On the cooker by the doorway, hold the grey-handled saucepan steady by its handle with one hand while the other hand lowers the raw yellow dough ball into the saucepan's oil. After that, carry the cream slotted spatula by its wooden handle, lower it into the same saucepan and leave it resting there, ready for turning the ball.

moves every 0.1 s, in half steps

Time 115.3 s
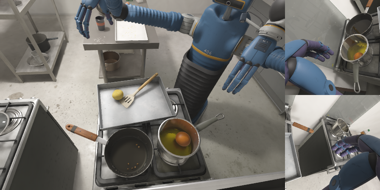C552 R454589406500600500440500420116t515473639i523611642m506611642r489611637e461617517 L585598352500600500560500580116t515527639i523389642m506389642r490388637e708601351

R502496502 L502496502
hold
Rr500488501
Rr499450491
Ri501500500r500428464
Rr502440437
Rr502473446
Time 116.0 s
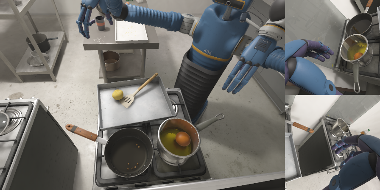C552 R454589406500600500439500420116t515473639i524611642m506611642r490536599e461617517 L585598352500600500560500580116t515527639i523389642m506389642r490388637e708601351

hold
hold
R504502501500498502500r500500498 L502500500500498500500
R512530492501488506500t500503501i500496500m500496500 L501514494496486501500t500497501i500504500m500504500r500504500
R519562483504476513500t500506502i500493500m500493500 L500530488492474501500t500494502i500507500m500507500r500507500
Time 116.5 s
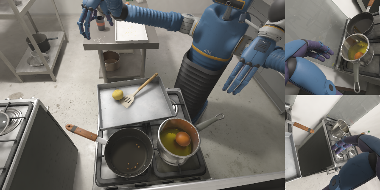C552 R454591405498600500442499418116t515473639i524609642m506610642r491531571e461618517 L585599352500600499557501582116t515526639i523390642m506390642r490389637e708601351

R522578478505470517500t500509502i500491500m500490500 L501538486492468501500t500491502i500510500m500510500r500510500
R524578478505468517500i500490500m500490500 L501538486492468501500t500490501i500510500m500510500r500510500
R526578478503468517500t500507501i500495500m500495500e490546508 L501538486490468500500t500491503i500510500m500511500r500510500
R526576478503470517500t500507501i500495500m500495500e492542509 L501538486490466500500t500491501i500510500m500511500r500510500e484494499
R524580480505470515500e493546505 L499540484492466501500t500489500i500511500m500511500r500511500e491478504
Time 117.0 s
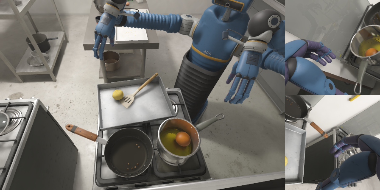C552 R459614398482598502468496405097t515486643i524597642m506598642r491531571e458631519 L584611347501600491530508595089t515512643i523407642m506407642r490406637e706602351

R526568480503468515500e497538506 L501528486490468500500t500488500i500511500m500510500r500511500e492462511
R526586482505468515500e495550505 L503546486490468498500t499496499i500511500m500510500r500511500e484474507
R522582478505470517500 L497540483490466500500t499497500i500510500m500510500r500510500e478468510
R522576478503470517500 L497536483492466501500t500496498i500505500m500505500r500505500e477462512
R524578480503470515500 L501540484492468501500t501493499i500505500m500505500r500505500e473466511
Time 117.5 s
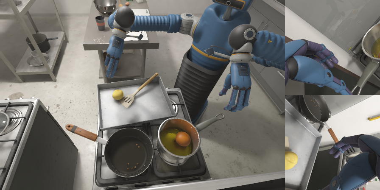C552 R465635392466594499497498400093t515488642i524595642m506595642r491531571e457641522 L584621342504599484500516599064t515502643i523423642m506423642r490422637e703592354

R521574484504474513500 L501536486490468500500t500494501e472466511
R519578485502480511500 L499536486490468500500m500503500e463466511
R517588487501488506500 L499538484492466501500t500495501e459466513
R513586486 L499536486492470501500t500496500e459468513
R510556492 L500520490494480501500t500496500e470482507
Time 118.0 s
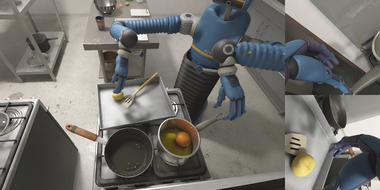C552 R469657388459591495512500401093t515488642i524595642m506595642r491531571e456651523 L584632337509597478471524593053t515494644i523426642m506426642r490425637e696583358

Lt500499500i500502500m500501500e484494501
Lt500495501i500504499m500502499
Lt500499500i500499500m500499500
Li500498500m500499500
hold
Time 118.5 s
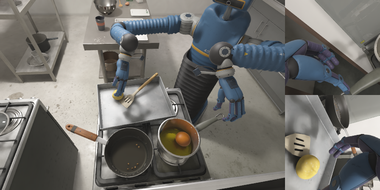C552 R469659387460591495512500401093t515488642i524595642m506595642r491531571e457653524 L584633336510597477468525591049t515491644i523426642m506426642r490425637e694581358

L502498502
R504494501 L504496503
R504492503
hold
hold
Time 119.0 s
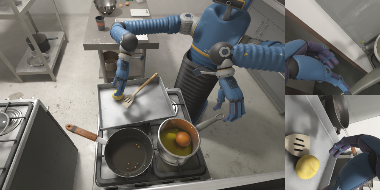C552 R469659387460591495512500401093t515488642i524595642m506595642r491531571e457652523 L584633336510597477468525591050t515491644i523426642m506426642r490425637e695581358

hold
R502524500
R502552500
R502562500
R504554501t500500502i500498500m500498500
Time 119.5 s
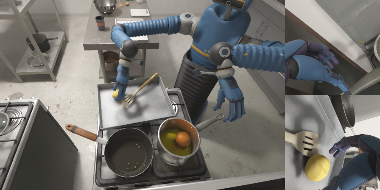C552 R469670387460591495512500401093t515488642i524595642m506595642r491531571e457657525 L584633336510597477468525591050t515491644i523426642m506426642r490425637e695581358

R504542501t500504501i500495500m500495500
R502532502t500509500i500492500m500492500
R502516502t500512500i500490500m500490500
Ri500490500m500489500
R502498500i500489500m500489500
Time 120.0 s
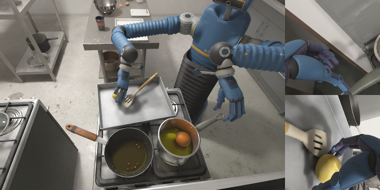C552 R469676387460591495512500401070t515496646i524582642m506582642r491531571e457661526 L584633336510597477468525591050t515491644i523426642m506426642r490425637e695581358

Ri500495500m500495500
Rt500504498i500495500m500495500
Rt500505500i500495500m500495500
Rt500508501
Rt500505501
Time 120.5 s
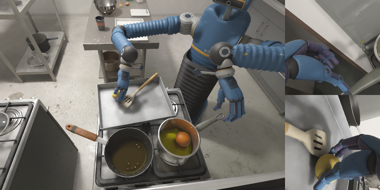C552 R469676387460591495512500401058t515503643i524576643m506575643r491531571e457661526 L584633336510597477468525591050t515491644i523426642m506426642r490425637e695581358

Rt500505501
Rt500505501
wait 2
Rt500505500
hold
Rt500504501i499496499m500497499r500500499
Rt500504501i499495499m500495499r500500496
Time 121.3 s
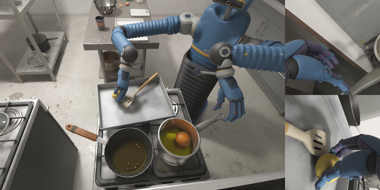C552 R469676387460591495512500401053t515507644i524575642m506575642r491531570e457661526 L584633336510597477468525591050t515491644i523426642m506426642r490425637e695581358

hold
Rr500500496
Rr500501497
Rr500501497
Rr500501498
Rr500501498
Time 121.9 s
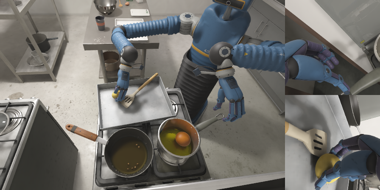C552 R469676387460591495512500401050t515508644i523573642m506573642r491533563e457661526 L584633336510597477468525591050t515491644i523426642m506426642r490425637e695581358

hold
R504496503
hold
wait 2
R502464500e500482488 L501528504e491488506
R505432497 L501558506e485472516
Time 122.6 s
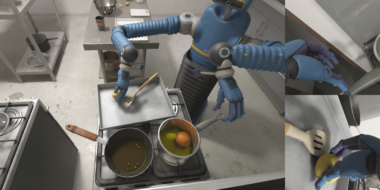C552 R469674387460591495512500401049t515509644i523573642m506572642r491533562e457659526 L584635336510597477468525591050t515491644i523426642m506426642r490425637e694580359

R519418485500494500500 L503566507e481474515
R534424470500488500500i500497499 L505560507t500498500i500501500m500501500r500502500e482498501
R550432452500482500500t500503500 L504550503t500495500i500505500m500505500r500505500e483514491
R560440440500478500500i500497500 L502538502t500495500r500505500
R565444435500476500500m500497499 L504520503t500495500i500504500m500505500r500505500
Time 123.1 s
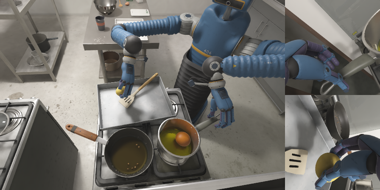C552 R479656377461591490524500403048t515509644i523572642m506572642r491533562e459651513 L584651337510597477468525591041t515486644i523430642m506430642r490429637e692578360

R565446435500476500500t500504500 Lt500495500i500504500m500505500r500505500
R567448437500476500500t500503501r500500501 L504496503500500498500t500499500i500504500m500505500r500505500
R567454435500476500500e531480420 L502496500t500501500i500504500m500505500r500505500
R567460433498476500500t500501500r500500502e533478423 Li500504500m500505500r500505500
R568464431498474500500r500499503 Li500504500m500505500r500505500
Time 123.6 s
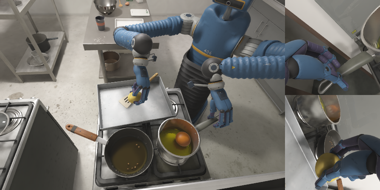C552 R496644359464592482545500411047t515509644i523571642m506571642r491533564e466645492 L584652337511597478468525591032t515484644i523436642m506438642r490437637e691579360

R570474430500470500500t500501500 Li500504500m500505500r500505500
R570476430498468502500m500499500r500499503 Li500504500m500505500r500505500
R570484430498466502500 Li500504500m500505500r500505500
R570490430498466500500t500501500i500499500r500500502 Li500505500m500505500r500505500
R570496430500466500500e555500423 Li500505500m500505500r500505500
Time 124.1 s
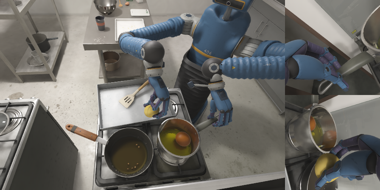C552 R515640339471591472569500428048t515509644i523571642m506571642r491532568e478643472 L584652337511597478468525591026t515485644i523443642m506446642r490445638e691579360

R568500429500466500500e559500425 Li500502500m501500500r500505500
R568500429498466500500r500500501e563502426 Lt500493501i499502499m500501499r500501499
R570502430498466500500e569502423 Lt500486501i499504498m500502498r500502499
R568502429498466500500e575500424 Lt500481501i499507497m499504498r500503499
R565502435498470500500 Lr500503499
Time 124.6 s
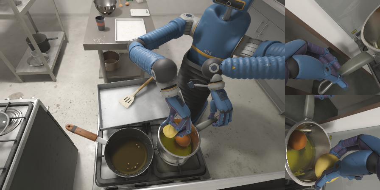C552 R533641318481592465588500453048t515508644i524571642m506571642r491532569e494642452 L584652337511597478468525592022t515483645i523444642m506446642r490447638e691579360

R542498461500482500500 Li499508497m500505498r500504498
R514496488500492500500 L499496504i499509497
hold
hold
hold
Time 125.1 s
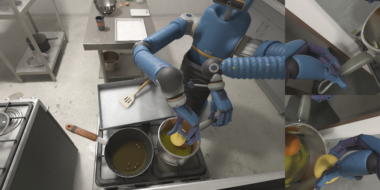C552 R539642312484592463592500461048t515508644i524571642m506571642r491532569e500641447 L584652337511597478468525591021t515482645i523444642m506446642r489447638e691579360

hold
hold
L499496506
R497496506
hold
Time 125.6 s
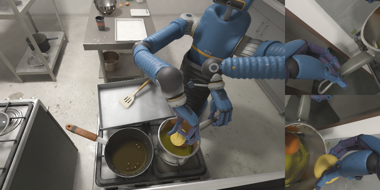C552 R539642312484592463592500461048t515508644i524571642m506571642r491532569e500641447 L584652338511597478468525591021t515482645i523444642m506446642r489447638e691579360

hold
L499494504
hold
R499512504
R500544502
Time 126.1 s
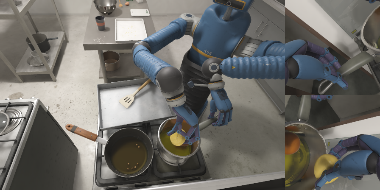C552 R539643313484592463592500461048t515508644i524571642m506571642r491532569e500642447 L584652338511597478468525591021t515482645i523444642m506446642r489447638e691579360

R498572500
R498580500498500500500e495552505
R498570502
R499554504
R502544502
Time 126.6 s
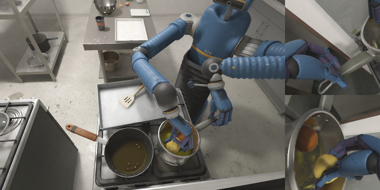C552 R538662312484591462592500460048t515508644i524571642m506571642r491532569e498654450 L584652338511597478468525591021t515482645i523444642m506446642r489447638e691579360

R500538502
R499528504t499500500i500500499m501500500
R499510504t500497500i500504500m500504500r500499501
Rt500494499i500509500m500509500
Rt500494499i500509500m500509500r500500501
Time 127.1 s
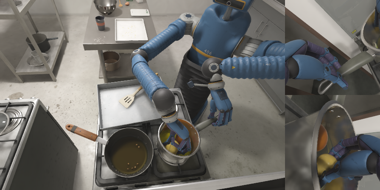C552 R538669312484591462592500460056t515505644i524576642m506576642r491531570e497658450 L584652338511597478468525591021t515482645i523444642m506446642r489447638e691578360

Rt500495499i500506500
Rt500498500
Rt500499500
hold
hold
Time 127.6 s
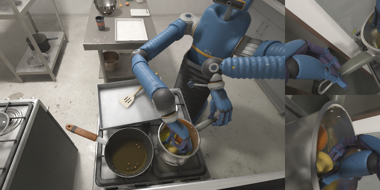C552 R538669312484591462592500460066t515501643i524582642m506581642r491532570e497658450 L584652338511597478468525591021t515482645i523444642m506446642r489447638e691579360

hold
Rt500498500i500501500m500502500
hold
R499472504i500501500 Lt501493500i499504498m500502499r500502499
R501428506e508460487 Lt500499500i500501500m500501500r500501500
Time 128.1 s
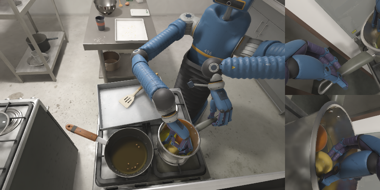C552 R538667312484591463592500460069t515499643i524583642m506583642r491532570e498657450 L584652338511597478468525591022t515482645i523444642m506446642r489447638e691579360

R503394507e513440482 Lt500501500i500499500m500499500r500499500
R503384507e518434481 L499496504
R490394512500502500500e513440486 Lt500500501i500499499m500499499r500499500
R468406520500506498500e497448504 Lt500501500i500499500m500499500r500498500
R440432529501512496500e480468521 Lt500505500i500494500m500495500r500495500
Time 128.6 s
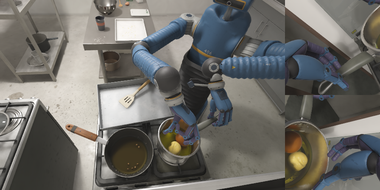C552 R536641314484591463591499459069t515499643i524583642m506583642r491532570e498641449 L584652338511597478468525591026t515484645i523442642m506445642r489445638e691579360

R413462539501516496500 Lt500510498i500488500m500488500r500490499
R401484543501518496500 L498476502t500509499i500488500m500486500r500490499
R396492544501520494500 L498442500t500505499m500489500r500489499
R398490544501520494500 L488426510502498500500t500495500i500503500m500501500r500498500e493476515
R400488545501520496500 L470432531502494500500t500491500m500504500e461462521
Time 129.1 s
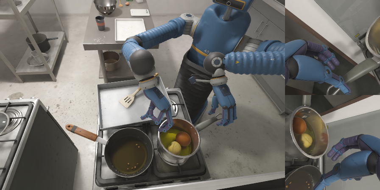C552 R511636324482593467583496444069t515499643i524583642m506583642r491532570e486641461 L583643338511597478467524592048t515493644i523430642m506430642r489431637e691575362

R398490544503520496500 L448456551502490500500t500498500i500502499m500502499e426444535
R396490544503518494500 L431484564504488501500t500493501i499505499m500503499e404452533
R396494544501518494500 L423502573506486499500t499498500i500501500m500501500e391460537
R399492542501520496500 L421508573506486499500t500497500m500500501e388462542
R401490543501520496500 L423506573506486501500t500491501i500503500m500502500e389476536
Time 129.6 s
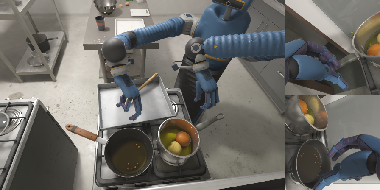C552 R483635336481594471571493430069t515499643i524583642m506583642r491532570e477641473 L565639354513598484457520588035t515484644i523435642m506434642r489434637e669562372

R401486543501520496500 L425502574506486501500t500499500i499500500m499500500e392478543
R401490543501520496500 L428506572506486501500i500499501m500499500e391478551
R401492541503518496500 L425506574506486501500i500497500e394490545
R401488541501518496500 L426508572506486499500e398508532
R401490541501520496500 L428514570506486499500e400522526
